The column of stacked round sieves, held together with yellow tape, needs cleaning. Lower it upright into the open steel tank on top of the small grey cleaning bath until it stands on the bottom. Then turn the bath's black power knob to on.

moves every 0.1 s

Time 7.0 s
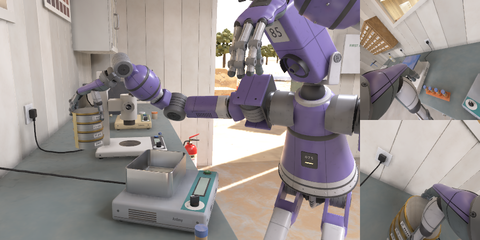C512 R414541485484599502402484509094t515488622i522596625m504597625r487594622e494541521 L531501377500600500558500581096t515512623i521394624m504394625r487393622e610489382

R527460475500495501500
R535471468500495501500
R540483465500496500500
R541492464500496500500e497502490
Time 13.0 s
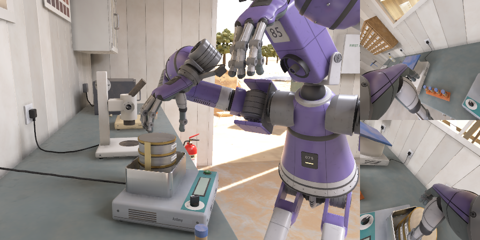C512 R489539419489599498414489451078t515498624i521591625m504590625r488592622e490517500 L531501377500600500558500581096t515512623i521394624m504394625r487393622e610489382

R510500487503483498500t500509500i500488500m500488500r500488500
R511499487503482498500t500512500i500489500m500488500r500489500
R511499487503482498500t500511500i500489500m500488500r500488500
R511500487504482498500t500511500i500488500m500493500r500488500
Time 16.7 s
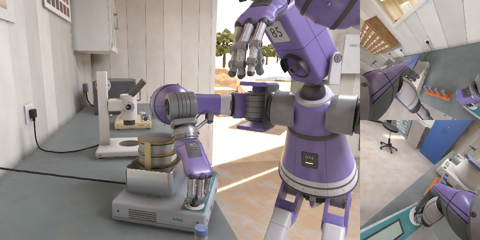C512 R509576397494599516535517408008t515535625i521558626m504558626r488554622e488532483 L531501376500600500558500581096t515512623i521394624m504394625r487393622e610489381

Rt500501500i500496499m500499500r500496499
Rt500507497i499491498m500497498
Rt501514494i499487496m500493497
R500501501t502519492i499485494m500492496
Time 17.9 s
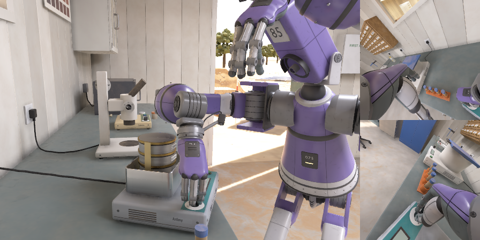C512 R509576397500599517499517401005t514537624i522555626m503558625r488550621e488532484 L531501376500600500558500581096t515512623i521394624m504394625r487393622e610489382

R498500501500518500500
R499500501501519500500
R499501501501519501500e501493495
R498501501500519501500
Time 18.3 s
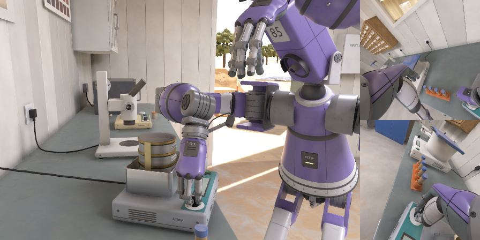C512 R509576397504599516472517405005t514537624i522556626m503558625r488550621e488530483 L531501376500600500558500581096t515512623i521394624m504394625r487393622e610489381

R498500501500519500500
R498501501501519500500
R499501501501519500500
R499500501501519500500
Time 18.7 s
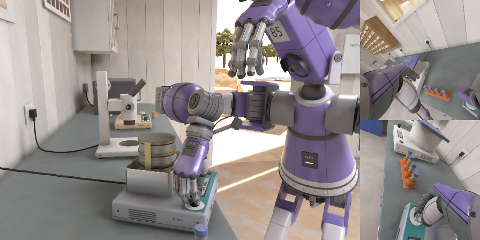C512 R509576396509599514447517417005t514537624i522556626m503558625r488550621e488529480 L531501376500600500558500581096t515512623i521394624m504394625r487393622e610489381

R499501501501518500500t504518493m501492497
R499501501500519500500
R499500502500519500500
R499501502501519500500e502495490
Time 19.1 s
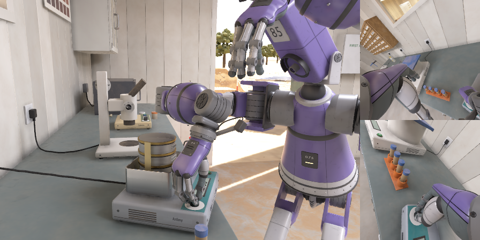C512 R508576396513599511426517435005t515537624i522556626m504558625r488550621e489529477 L531501376500600500558500581096t515512623i521394624m504394625r487393622e610489381

R499501501501518500500
R500500501501516500500
R500500502501512500500
R500501502500507500500
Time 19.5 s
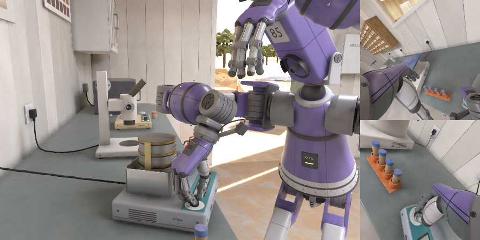C512 R508576396515599509415517451005t514537624i522555626m504558626r488550621e490528473 L531501376500600500558500581096t515512623i521394624m504394625r487393622e610489382

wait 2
Rt506519493
Rt504514495i499491496m500493497
Rt501505499i499497499m500498499
R500501501501500499500t500499500i500501500m500501500r500501500
Rt500499500i500502500m500501500r500502500
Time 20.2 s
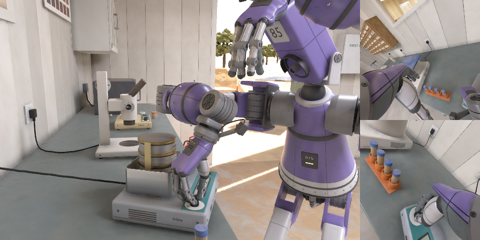C512 R508576396515599508414517452007t514536624i522555626m504559626r488550621e490528473 L531501376500600500558500581096t515512623i521394624m504394625r487393622e610489382

R500501502501499500500t500498500i500502500m500502500r500503500
Rt500498500i500502500m500503500r500503500
R500501501500499500500t500495500i500507500m500506500r500507500
Rt501490500i500512500m500511500r500513500
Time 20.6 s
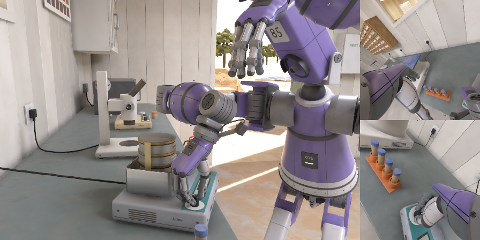C512 R508577396515599509415517451013t514533624i522559626m504561625r488554621e490528473 L531501376500600500558500581096t515512623i521394624m504394625r487393622e610489382

R500499500500499500500t501485500i500516500m500519500r500517500
R500494500m500515500
R500486500m500506500r500511500
R501477501t500498500m500499500
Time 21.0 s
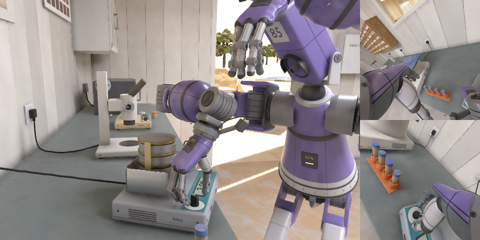C512 R508574396514599509415517450043t515518624i522575626m504579625r488572621e490527473 L531501376500600500558500581096t515512623i521394624m504394625r487393622e610489382

R503469503
R509466512500497500500m500498500e501484507
R515468520500493500500e500484514
R519475525500492500500e500487516
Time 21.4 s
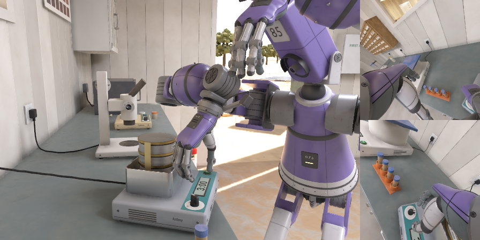C512 R512560401514599509418517446043t515518624i522575626m504576625r488576621e490520476 L531501376500600500558500581096t515512623i521394624m504394625r487393622e610489381

R518483525501493499500
R514489519501494499500
R509493513501496500500
R505497506
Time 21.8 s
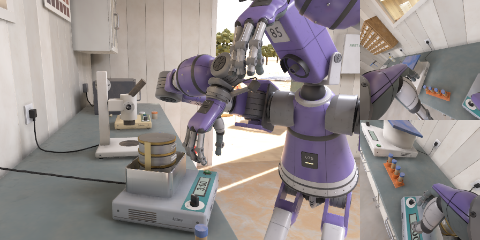C512 R518554410513599511423517439042t515518624i522575626m504576625r488576621e490518482 L531501377500600500558500581096t515512623i521394624m504394625r487393622e610489382

hold
hold
hold
hold
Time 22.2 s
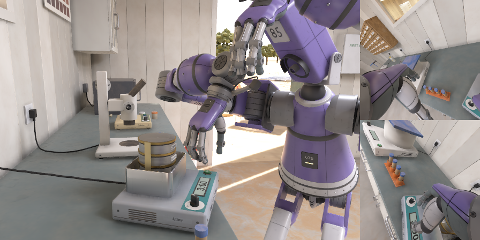C512 R519554410513598511423517439042t515518624i522575626m504576625r488576621e490518482 L531501377500600500558500581096t515512623i521394624m504394625r487393622e610489382

hold
hold
hold
hold
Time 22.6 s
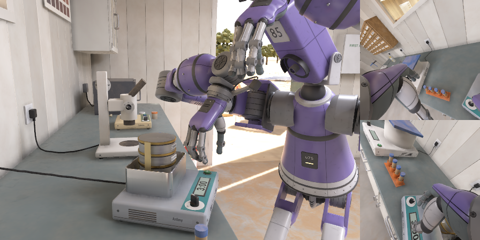C512 R519554410513598511423518439042t515518624i522575626m504576625r488576621e490518482 L531501377500600500558500581096t515512623i521394624m504394625r487393622e610489382

hold
hold
hold
hold
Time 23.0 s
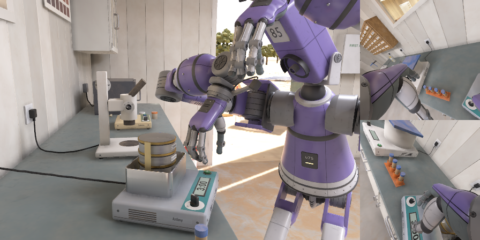C512 R519554410513598511423518439042t515518624i522575626m504576625r488576621e490518482 L531501377500600500558500581096t515512623i521394624m504394625r487393622e610489382

done
